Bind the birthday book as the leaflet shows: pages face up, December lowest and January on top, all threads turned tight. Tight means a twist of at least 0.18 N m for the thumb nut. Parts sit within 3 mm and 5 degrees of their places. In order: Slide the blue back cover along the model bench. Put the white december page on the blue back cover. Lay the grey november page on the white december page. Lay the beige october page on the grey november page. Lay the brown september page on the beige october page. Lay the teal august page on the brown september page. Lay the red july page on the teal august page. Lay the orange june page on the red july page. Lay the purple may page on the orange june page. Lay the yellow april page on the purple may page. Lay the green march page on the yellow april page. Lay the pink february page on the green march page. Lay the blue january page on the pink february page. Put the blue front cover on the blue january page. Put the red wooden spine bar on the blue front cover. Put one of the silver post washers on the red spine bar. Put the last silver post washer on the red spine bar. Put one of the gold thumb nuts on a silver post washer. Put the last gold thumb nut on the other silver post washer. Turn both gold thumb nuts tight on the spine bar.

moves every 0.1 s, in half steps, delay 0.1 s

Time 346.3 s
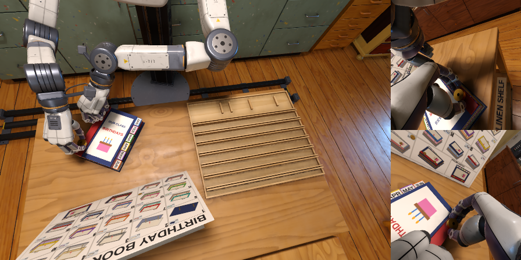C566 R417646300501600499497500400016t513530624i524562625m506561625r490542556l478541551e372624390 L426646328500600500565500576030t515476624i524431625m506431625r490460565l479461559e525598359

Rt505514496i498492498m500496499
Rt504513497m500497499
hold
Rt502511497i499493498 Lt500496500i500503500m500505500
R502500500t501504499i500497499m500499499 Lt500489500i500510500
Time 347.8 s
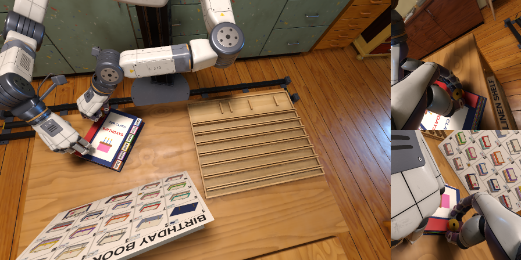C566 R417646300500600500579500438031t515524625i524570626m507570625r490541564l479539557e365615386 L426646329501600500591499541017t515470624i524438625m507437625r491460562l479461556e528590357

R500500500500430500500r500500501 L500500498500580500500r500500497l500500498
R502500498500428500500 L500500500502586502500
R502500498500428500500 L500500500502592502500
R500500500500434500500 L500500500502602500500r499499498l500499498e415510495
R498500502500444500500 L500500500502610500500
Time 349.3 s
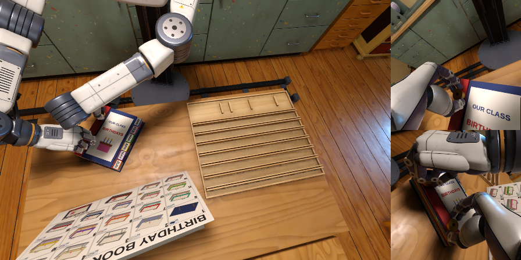C566 R417646300500600500597500522025t515526625i524567626m506567625r490540566l478539559e383596370 L427646329500600500538500407018t515471624i524439625m506437625r490458556l478459551e493588356

R498500498500504500500t500503499i500497499 L496500498500446500500t501503500i500495500m499496500
Rt501509497i499495498m500497498r500500498l500500499 L500500498500418500500t500504500i500494500m500495500r500501502l500501501
R500500500500504500500t501514496i498493497m500494497r500500497l501500497 L502500498500404500500i500494500m501496500r500501504l500501503e612510496
R500500500500520500500m500493496 L502500500500400502500t500502500i500497500r500503505l501503504
R500498500500548500500t501511497m500494497r500500497l501501497 L500500500498402502500r500501506l501501505
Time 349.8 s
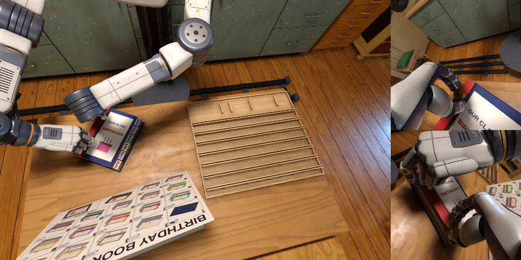C566 R417646300500600500598500520018t515530624i524563626m506563625r490540564l479539558e382597370 L426646328502600500578499438029t515476625i524432625m506432625r490458558l478459552e509589355

R500498500500572500500r500500497 L500500500498406502500m500499500e579478503
R500498500500582498500m500495498l500500498 L498498500498414502500r500499503l500500502
R500498500498586498500r500500497l500500498 L500500500500422502500r500500502l500500502
R500498500498586500500 L500500502500426502500r500500502e524494504
R500498500500588500500t501513497r500501497l500501498e486550543 L500500502500424502500l500500502e517536511
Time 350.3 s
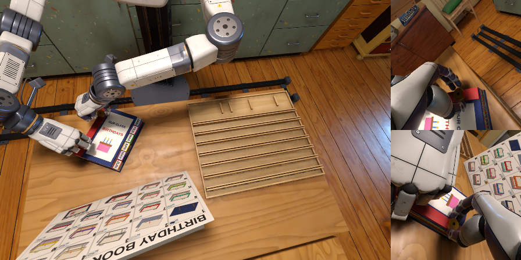C566 R417646300500600500593500462018t515530624i524563625m506562625r490540560l479540554e368611382 L426646328501600499599499511031t515476625i524431625m506431625r490459564l479461557e526584355

R500500500500590498500t501514496i499492498m499493498l500501498 L500500500500422502500e503566516
R500500500500600500500t502516495i499491497m499492497 L500500498500420500500
R500500500500608500500t503517495r500501499l500501498e530536517 L500500498498424500500
R500498500500602500500i498491497 L498498498498450500500
R500498500500584500500r499501499
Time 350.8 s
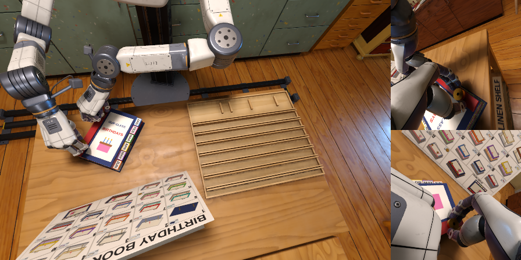C566 R417646300500600500534500406017t515530624i524562625m506562625r490541557l478541552e368622390 L426646328500600500571500570031t515476625i524431625m506430625r490459566l478461559e526593358

R500498500500548502500
hold
R500498500t502514496i498492498m500494498r500501499
R500498500500500500500t501511497i499494498m501495498
hold
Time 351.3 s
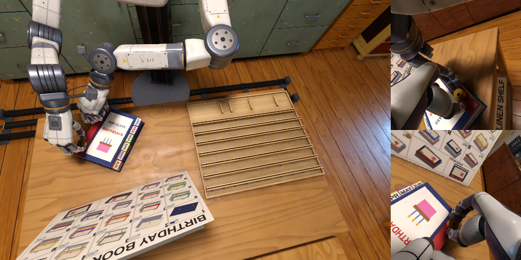C566 R417646300500600500495500400017t515530624i524562625m505562625r490542556l478542551e374625390 L426646328500600500565500576031t515476625i524431625m506430625r490459566l478461559e525594358

Rm500495498 Lt500498500m500501500
Rt501505499i499497499m500497499 Lt500489500i500511500m500510500
R500500500500498500500t500500499i499500500m499500500 L500500500500502500500t500494499i500502500m500502500
R500500500500484500500t500498500i500503500m500502500 Lt500499500i500504500m500504500
R502500500500464500500t500496500i500504500m500504500 L500500498500502500500t500496499i500502500m500501500
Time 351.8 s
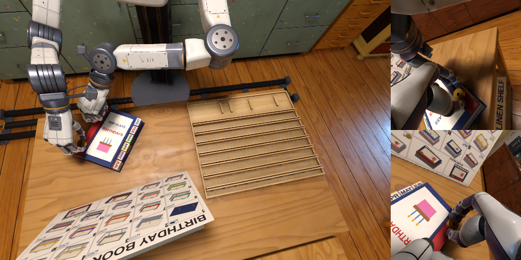C566 R417646300500600500497500400019t515528624i524563626m506563625r490543556l478542550e374625390 L426646328500600500565500576022t515472625i524436625m506435625r490459566l478461559e525594358

R502500500500438500500t500495500i500507500m500507500r500498502l500499502 L500500498500504500500t501488497i499507498m500506498r500500499l501500499
R500500502502416500500i500505500m500506500r500499504l500499503 Lt501481495i499509498m500508497r500500497l501500497
R498500500500406500500t500498500i500502500m500503500r500497505l501498506 L500500500500524500500t502479494i498509497m500508497
R500500500500410498500r500499506l500499504 L498502500500558498500r500500497l501500497
R500502500500416498500t500501500 L500502500502582500500i498509497r500500497l501500498e515466493
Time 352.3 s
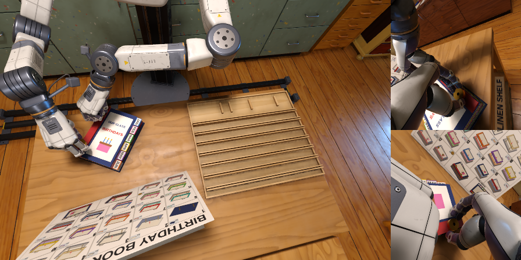C566 R417646300499600500557501418031t515523624i524570625m506570625r490540560l478540555e367620389 L426646328501600500574500567017t515470625i524438625m506439624r490460563l479461557e526593358

R500500500500422498500r500501503l500500502 L500500500502586500500l500500498
R500500500500426498500r500500502 L500500500500582500500r500500497l500500498
R502500500500426500500r500500502 L500500502500584502500
R502500500500426500500r500500502l501500502 L500500502502586502500t501481494i499510497r500499497l500499498
R500500500500424500500 L502500502502590500500
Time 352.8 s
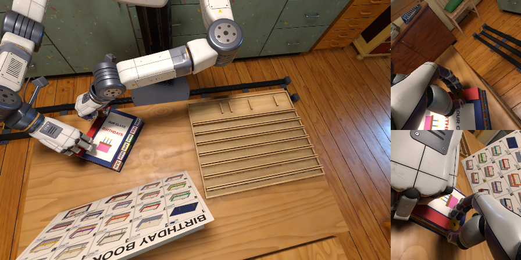C566 R417646300500600500596500471030t515524624i524569625m506570625r490540565l478540558e369612381 L426646328501600500600499500017t516470625i523437625m506439625r491460559l479461554e526589356

R500500500500428500500 L500502502500600500500
R500498500500438500500l500499501 L502502502500610500500t500482494r499499498l500499499
R500498500500458500500 L502500502500614500500e379484497
L502500504500612498500
R498500502500496502500 L502500502500580498500r500499499l500499499e404472509
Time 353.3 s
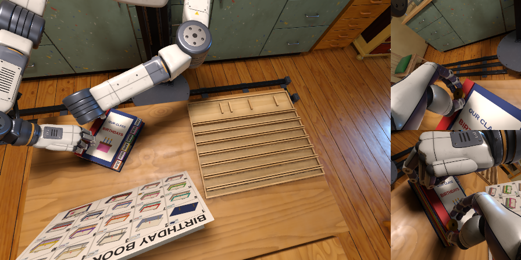C566 R417646300501600500598499522030t515524624i524569625m506570625r490540566l479539560e382597371 L426646328500600500561500421017t515470624i524437625m506438625r490458556l478459552e505591355

L502500502500538498500
R502500500500500500500
hold
L502500500500500500500
hold
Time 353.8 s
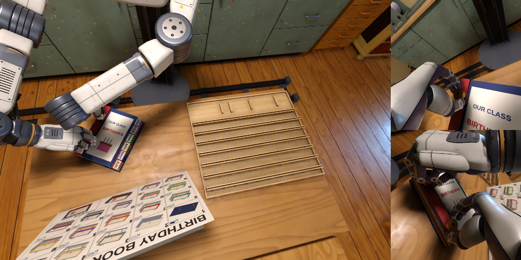C566 R418646300500600500597500522030t515524624i524569625m506570625r490540566l479539560e383596370 L427646329500600500538500408017t514470624i524437625m506439625r490457556l478458551e492588356

hold
R498500500t500507500i500491500m501492500 L500500500t501488496i499506498m500504498
R496500500500502500500t500502500i500498500m500499500 L500500500500492500500t500497500i500501500m500501500
R496500502500504500500t501508499i499496499m500496499r500500498l500501498 L500500500500464500500t500502500i500498500m500499500
Rt502513496i499496498m500496497r500500497l501500497 L500500500498434500500t500503500i500496500m500496500e583512489
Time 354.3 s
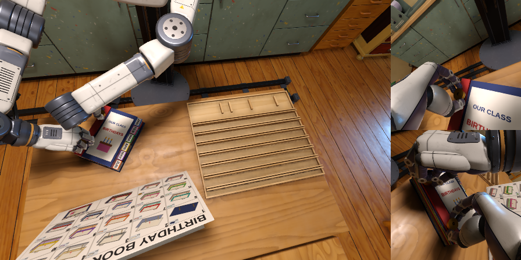C566 R417646300500600500598500522023t515527624i524565626m506566625r490540566l478539560e383597370 L426646329500600500542500409019t514471625i524437626m507438625r490457556l478458551e493588356

R502500500500502500500t502519495i499491498m500490497r500500497l501501497 L502502500498412500500t500505500i500494500m500493500r500500501l500500501
R502498500500508500500t501513496i499492498m500493498r500500497l501501497 L502500500500402500500t501505500r500500503l500502504e610506498
R502498500500534500500t501514496m499493498r500500497 L500500500500398502500t501503500r500501504l500501503
R500500500500562500500t501515495r500500497l500500498 L498498500498398502500t501500500r500502507l501502505
R500500500500580500500t501517495i499492498m500492497r500500497l500500498 L498498500498408502500r500501504l501500503e571472504
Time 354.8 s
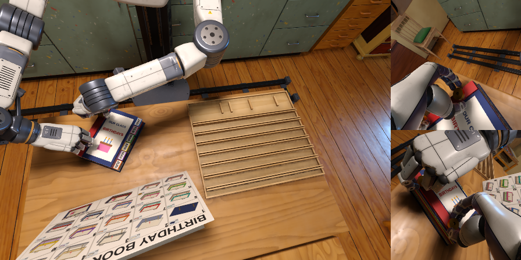C566 R417646300500600500600500505017t515531624i524563625m506564625r490540561l479540555e379601373 L427647328502600500594498467031t515477625i524431626m507431625r490458559l478460554e516590355

R500500500500588500500m500492497l500500498 L498498500498416504500r500499503l500500503
R500500498500590500500r500501497l500501498 L500500500500422502500r500500502l500500502e533494505
R500500498500592500500 L500500502500422502500r500501503e519544514
R500500498500594500500 L500500500500418502500e508568519
R500500500500600500500r500501498l500501498 L500500498500416502500l501500501
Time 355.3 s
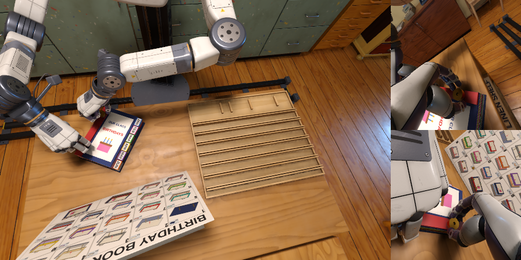C566 R417646300500600501575501433017t515531624i524562625m506564625r490541558l478541552e366616385 L427646329501600500592499539030t515476625i524431626m507431625r490460565l478460558e528589357

R500500500500606500500 L500500496500420500500
R500500498498602500500 L498500498498444500500
R498500498498590500500t502516495r499502499 L498500500498474498500l500501501
R498498500500558500500 L500500500500494498500
R498500498500526500500
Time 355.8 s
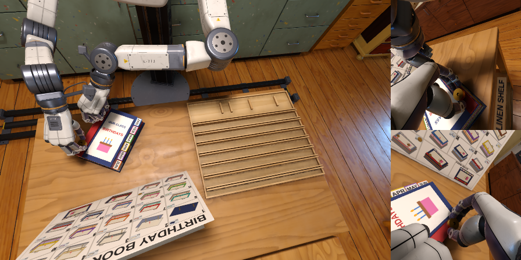C566 R417646300501600500501500400017t515531624i524562625m506564625r490543556l478542551e370623390 L426646328500600499564500577030t515476625i524431626m507431625r490460566l479461559e525597359

hold
hold
hold
Rt502510497i499496498m500495498 L500502498t500494500i500506500m500509500
R500500500502494502500t500502500i500499500m500499500 L500502496500502500500m500510500
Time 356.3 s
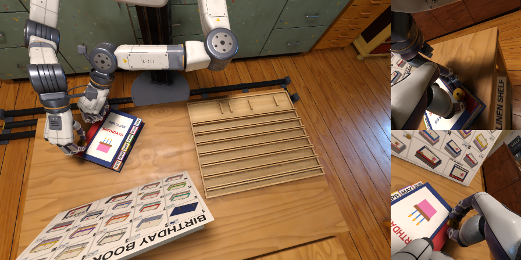C566 R417646300501600500495500400017t515531624i524562625m506564625r490543555l478542551e372624390 L426646328500600500565500576030t515476625i524431626m507431625r490460566l479461560e525597359

R500500500500476502500t500498500i500502500m500502500 Lt500494500i500506500m500505500
R500500498500454500500t500497500i500504500m500504500 L500500498500504500500t500499500i500506500m500499500
R500500500500428500500t500496500i500504500m500505500 Lt500492498i499503499m499503499r500500499l500499499
R500500500502410500500m500503500 L500500500500508500500t501485495i499505498m499508497r500500497l501500498
R500500500500406498500i500503500r500499501l500500501 L500500500500538500500m500507497l501500497
